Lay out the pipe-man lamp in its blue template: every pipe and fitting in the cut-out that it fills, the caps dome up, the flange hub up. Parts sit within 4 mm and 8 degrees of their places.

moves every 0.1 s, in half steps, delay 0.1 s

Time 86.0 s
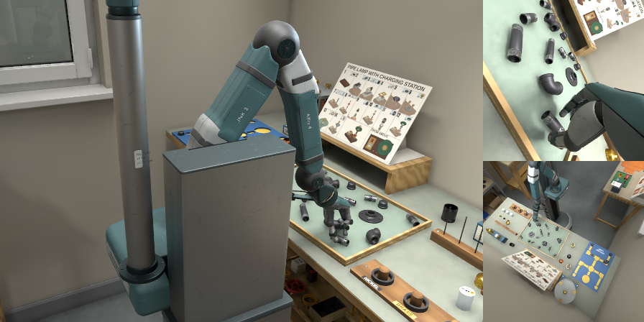C524 R575674519521596479571500570019t515523624i516570625m506544575e520538495

hold
hold
R500500500
Rt500505500i500495500
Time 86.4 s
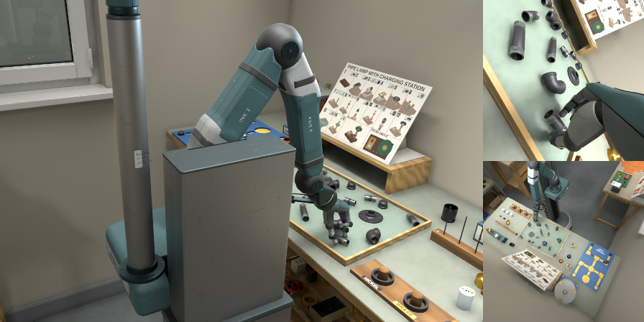C524 R575675519521596479571500570019t515523624i516570625m506544575e522540496

hold
Ri500495500
Rt500504500i500495500
Ri500495500
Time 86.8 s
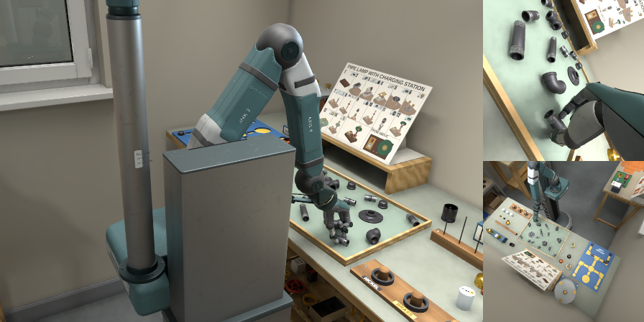C524 R575675519521596479571500570012t515527624i516566626m506544575e522540496

Rt500503500i500495500
Rt500503500i500494500
Ri500496499m500500499
Rt500508498i501492497m500500497
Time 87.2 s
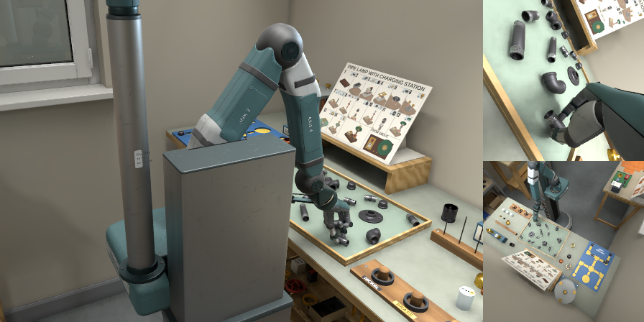C524 R575675519521596479571500570008t515529625i515561626m506544575e522540496

Rt501513496i502488495
Rm500500497
Rt501514496i502487496m500500497
Rm500500497
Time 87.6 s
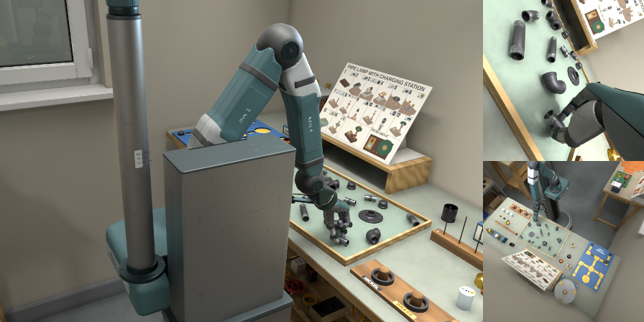C524 R575675519521596479571500570007t515530624i516560625m506544572e522540496

Rm500500497
hold
R500496500m500500497
R500482500
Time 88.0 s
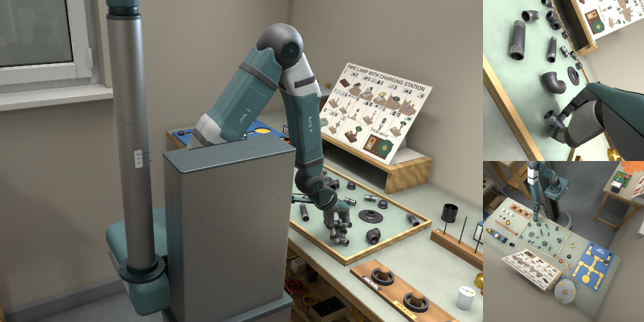C524 R575675519521596479571500570007t515530624i516560625m507544568e522540496

R498464501
R492446507500498500500m500500497
R486438517500494500500
R472448543500486500500
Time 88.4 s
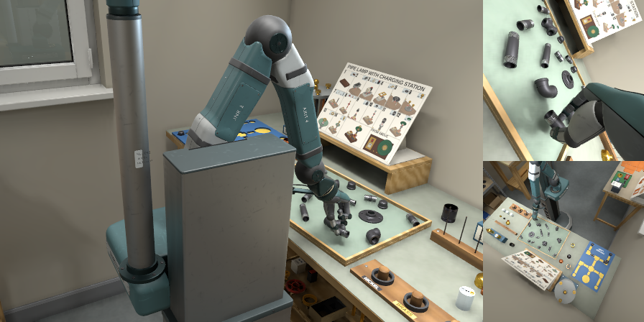C524 R574666520521596479570500571007t515530624i516560625m507544565e515536494

R457466569500476500500m500501498
R447484586499470498500
R441494594500468500500
R438500596500468500500
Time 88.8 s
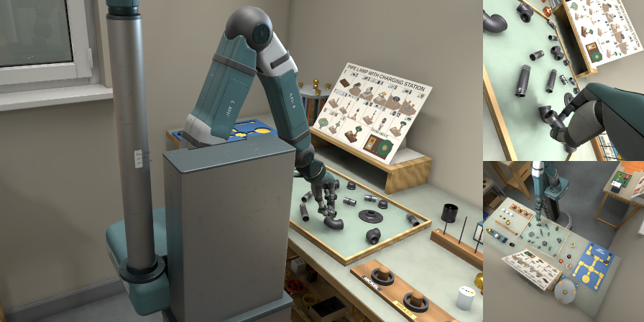C524 R566660534525595483557500582007t515530624i516560625m507545563e505531494

R440502598500468500500
R438502599500468500500
R438500599500470500500
R437500598502470499500
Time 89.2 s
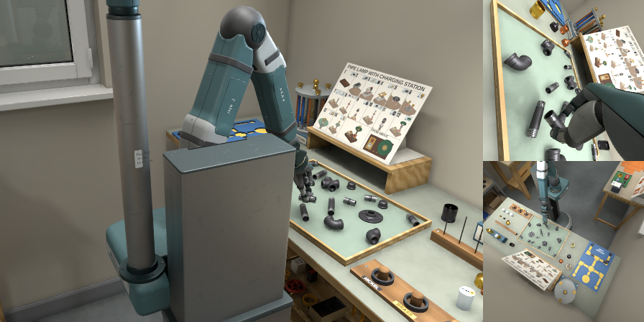C524 R554660554529595488536501593007t515530624i516560625m507545563e502532500

R437500598502472499500
R437502598500472500500
R435502599500472500500
R434502598502474499500
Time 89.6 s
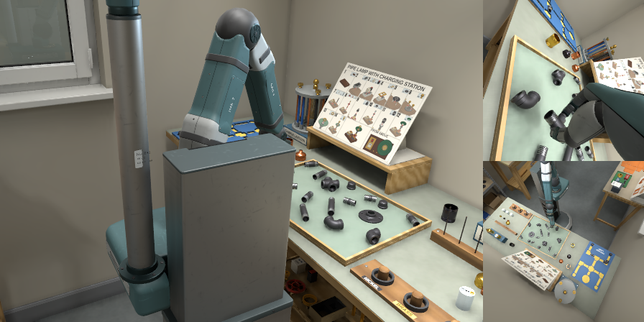C524 R542660574532595494516501599007t515530624i516560625m507545563e499534508

R435500596502476499500
R438500596502476499500
R437502598502478499500
R435502596502478499500
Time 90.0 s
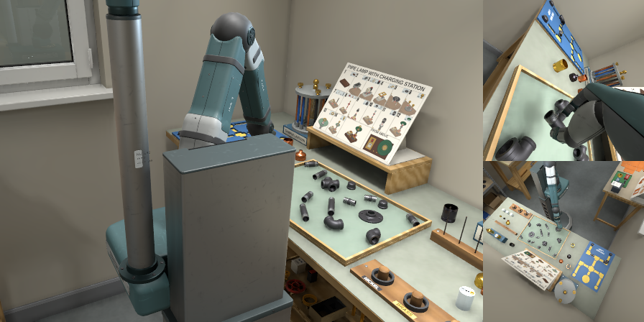C524 R529660594534594500499500600007t515530624i516560625m507545563e496537516

R435500596502480499500
R437500595502480499500
R438502594502482499500
R438502594500482500500
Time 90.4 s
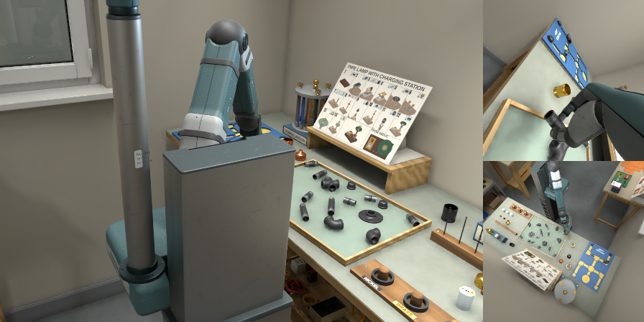C524 R517660614534594505484501599007t515530624i516560625m507545563e492542526

R438500594500484500500
R438500594502484499500
R438500594502484499500
R438500594502486499500
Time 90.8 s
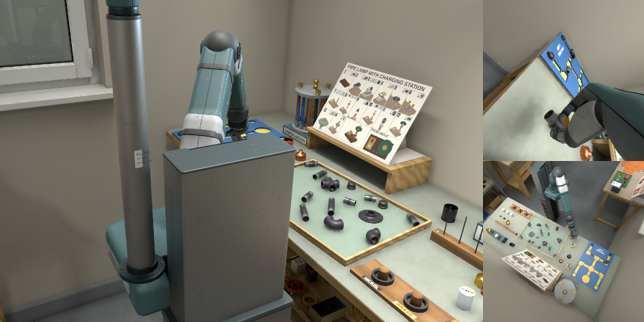C524 R505660633534594509472501596007t515530624i516560625m507545563e488550536

R440500592502486499500
R440500592502488499500
R440500592503488500500
R442500588504488499500
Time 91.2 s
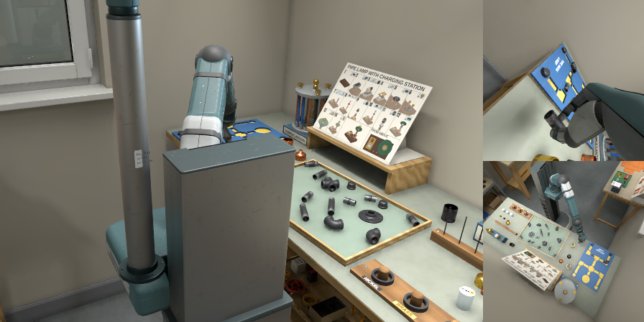C524 R492660653534593512463501593007t515530624i516560625m507545563e484561546

R445500583503490497500
R451498575502490499500
R456500568502492499500
R462500560503494500500
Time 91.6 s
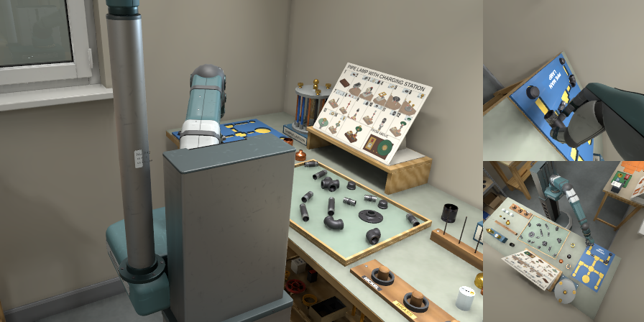C524 R481660670534593515456501590007t515530624i516560625m507545563e479575555

R468500549503496500500
R481498530
R494498511502498499500
hold
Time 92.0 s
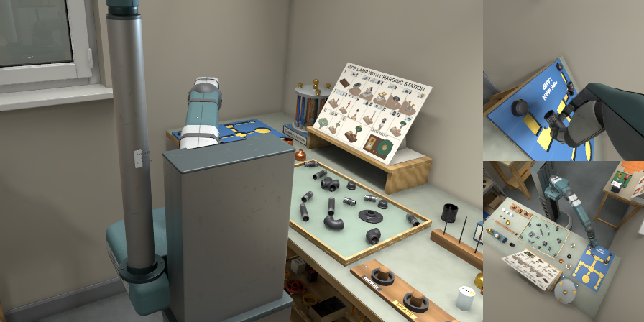C524 R476660679533593517454501589007t515530624i516560625m507545563e477590560

hold
R500524500502498499500
R502546499503496497500
R502552499
